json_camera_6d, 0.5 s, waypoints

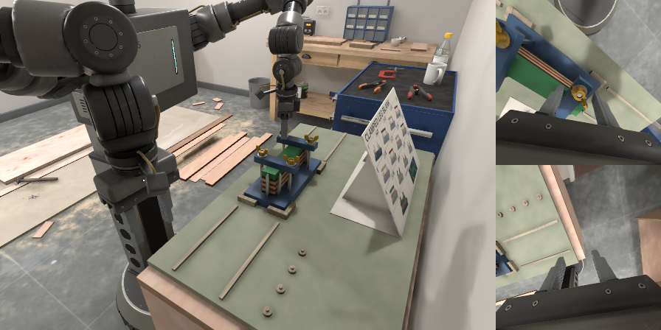R -161 100 486, 2 84 54, -63 43 -65, 50. L 123 -114 971, 2 84 54, 13 -54 83, 54. Base. Camera 600, -2 -84 -54
{"right": {"position": [-0.161, 0.100, 0.486], "rotation": [0.776, 0.329, -0.539, -0.631, 0.430, -0.646], "gripper": 0.050}, "left": {"position": [0.123, -0.114, 0.971], "rotation": [-0.991, -0.055, 0.122, 0.132, -0.541, 0.831], "gripper": 0.054}, "base": [0.000, 0.000, 0.000]}

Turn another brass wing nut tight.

{"right": {"position": [-0.161, 0.101, 0.486], "rotation": [0.776, 0.328, -0.539, -0.631, 0.430, -0.646], "gripper": 0.050}, "left": {"position": [0.122, -0.139, 0.955], "rotation": [-0.632, 0.431, -0.644, -0.774, -0.330, 0.540], "gripper": 0.054}, "base": [0.000, 0.000, 0.001]}
